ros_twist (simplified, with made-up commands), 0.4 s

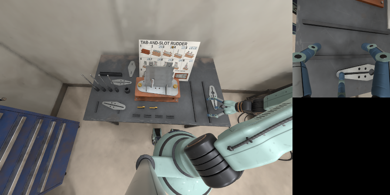R 252 -255 807, 22 46 -86, 90 -43 0, 115, tips 0 -65 147, 57 33 147, -56 34 147. Base. Camera 29 213 1500, 37 2 -93, 5 -100 0

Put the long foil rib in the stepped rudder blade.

twist: {linear: {x: -0.075, y: 0.008, z: -0.002}, angular: {x: 0.00, y: 0.00, z: 0.00}}
gripper: {position: 0.116}
thumb: {thumb_x: 0.000, thumb_y: 0.000, thumb_z: 0.000}
index: {index_x: 0.000, index_y: 0.000, index_z: 0.000}
middle: {middle_x: -0.003, middle_y: -0.003, middle_z: 0.000}
cmd_vel: {linear: {x: 0.000, y: 0.000}, angular: {z: 0.000}}
